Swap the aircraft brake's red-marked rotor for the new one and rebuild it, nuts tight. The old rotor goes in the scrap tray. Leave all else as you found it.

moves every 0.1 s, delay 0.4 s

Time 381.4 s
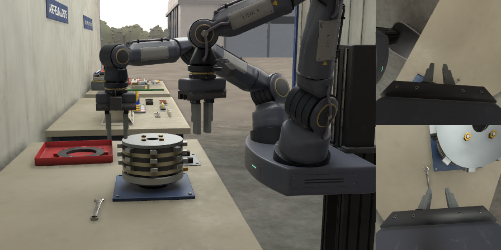C510 R449567567500600501599500511034e508504619 L509553516500600500419500441021e581464522

R501499502 L501500503
hold
R501499502
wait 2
B502502500
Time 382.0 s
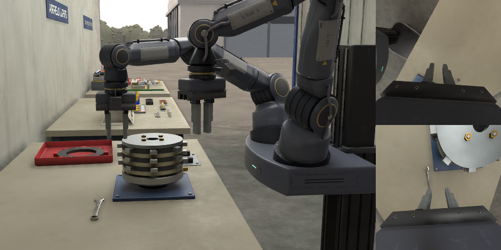C510 R449567567500600501599500511034e508504619 L509553517500600500419500441021e581464522

B510510501
B520522502
L498501498 B528530503
B530532503
B525527503
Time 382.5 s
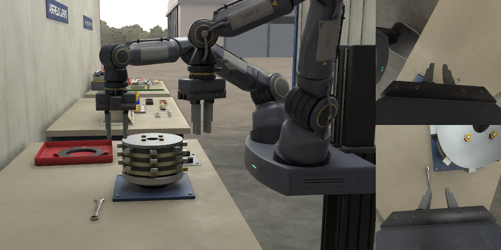C510 R449567567500600500599500511034e507504619 L509553517500600500419500441021e580464521

B516517502
hold
hold
hold
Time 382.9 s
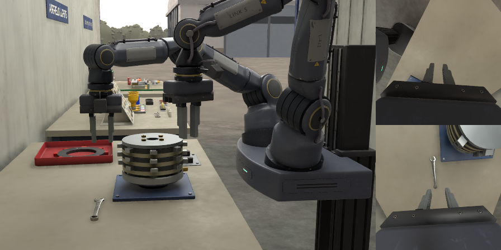C510 R439567553500600501599500512034e498504606 L499554503500600500420500441021e571464508

L499501499
hold
hold
hold
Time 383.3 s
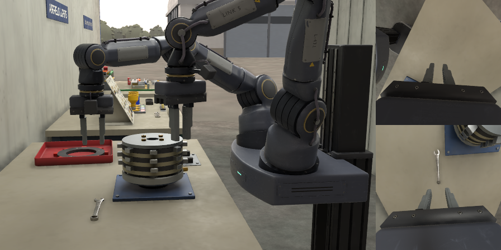C510 R437567548500600500599500512034e494503602 L497553499500600500420500440021e569463504

hold
hold
hold
R501510502
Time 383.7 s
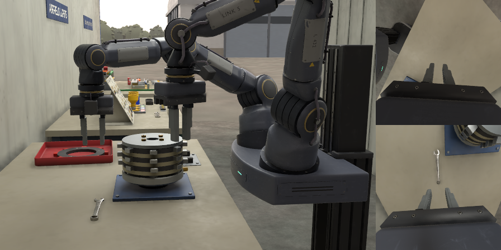C510 R436567548500600501599500512034e494504601 L496554498500600500420500440021e568464504

R501522502
R501534503
R501541503
R501545503
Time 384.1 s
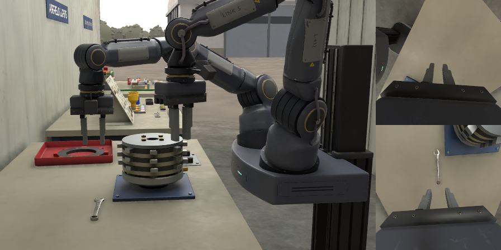C510 R436567548500600500599500512034e494504601 L496553498500600500420500440021e568464504

R500544503
R500545503
R500541502
R500532502499500500500
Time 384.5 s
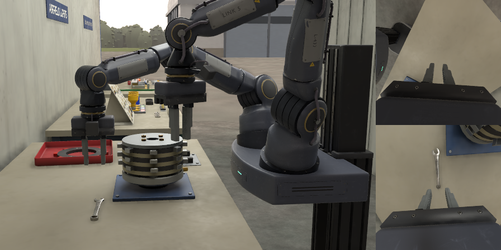C510 R436584549500600501599500512034e492507602 L496553498500600500420500440021e568464504

R500521502
R501511502
hold
hold
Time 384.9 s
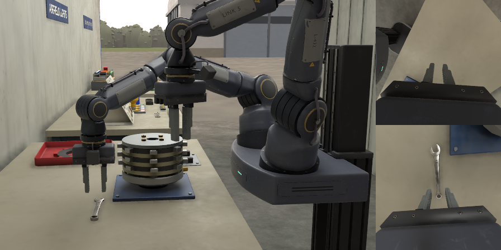C510 R436603549500600501599500512034e489515601 L496553498500600500420500440021e568464504

hold
hold
hold
hold
hold
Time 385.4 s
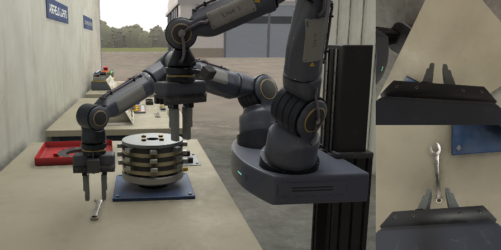C510 R436607550500600500599500512034e488518601 L496553498500600500420500440021e568464504

hold
R501507501500501500500
R501515501500503500500
R500519502
R500516501
R501513501
R501508501500500501500
R501504501
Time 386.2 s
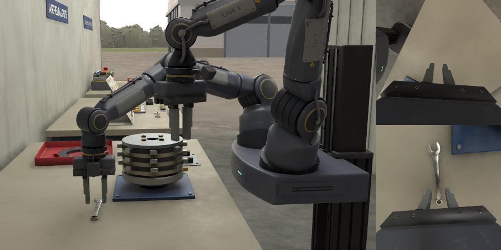C510 R436610550500600500599500510034e488521600 L496553498500600500420500440021e568464504

hold
R501499501500500500466
hold
hold
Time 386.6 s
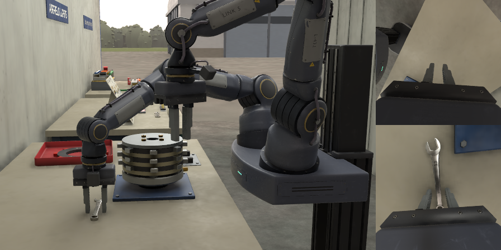C510 R436617550500600500600500509034e487524599 L496553498500600500420500440021e568464504

hold
hold
hold
hold
hold
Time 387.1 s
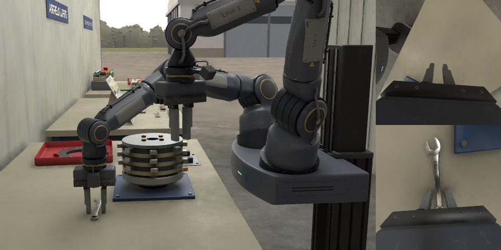C510 R436617550500600500600500510023e487525599 L496553498500600500420500440021e568464504

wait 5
R501489501
R501478501
R501464501
R501454501
R501448501
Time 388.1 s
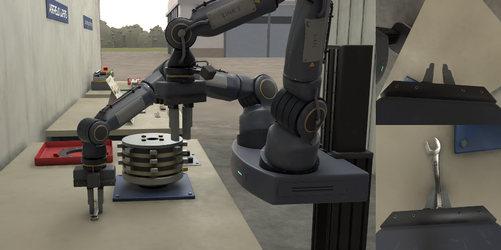C510 R436617550500600500600500510012e487525599 L496553498500600500420500440021e568464504

R501445501
R502445502500499500500
R504447504500496500500
R513452511500487500500
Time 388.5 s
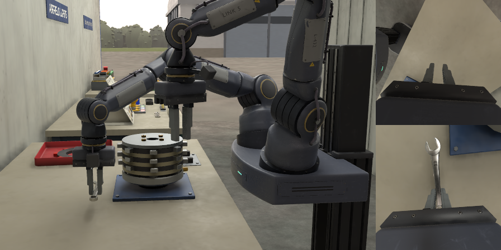C510 R436600550500600500600500509012e489516601 L496553498500600500420500440021e568464504

R523458520500478500500
R532475529500469499500
R537489534500462499500
R540497535500458500500
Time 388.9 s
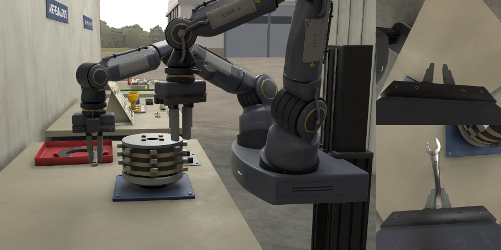C510 R437577551500600500599500515012e492505603 L496553498500600500420500440021e568464504

R542500536500457500500
R542501536500457499500
R542501537500457499500
R542501537500457500500
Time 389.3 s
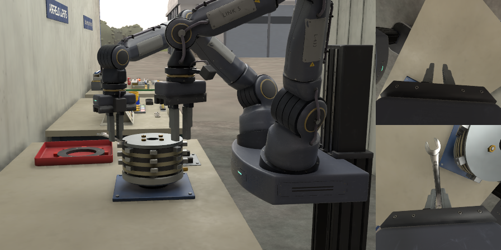C510 R451567563500600500579500561012e499487619 L496553499500600500420500440021e568464504

R542502536501457500500
R542502536501458500500
R539501534500461499500
R531500527500468499500
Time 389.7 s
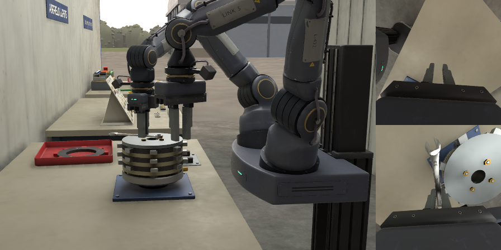C510 R469568579500600499526501597012e506477637 L496553499500600500420500440021e568464504

R521500518500478500500
R511500509500489500500
hold
hold
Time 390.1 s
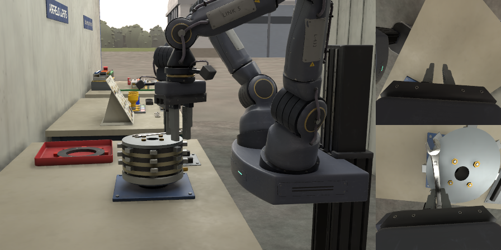C510 R487569594500600500465500594012e517471653 L496553499500600500420500440021e568464504

hold
R501499501500500500500
B497497500
B489488500
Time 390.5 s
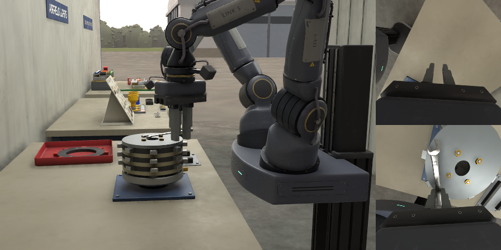C510 R491569597500600500451500587012e521470657 L496553499500600500420500440021e568464504

B478476499
R503499504 B471468499
B470467499
B475472499
